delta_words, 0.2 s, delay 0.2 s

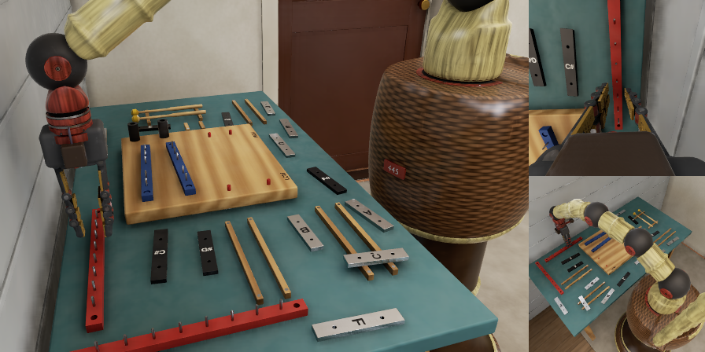R -302 431 671, 1 100 0, -96 1 -29, 33. Base. Camera 488, 0 46 89, 100 1 0

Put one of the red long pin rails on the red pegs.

R left 1 down 33 tipaway 0 B500500500
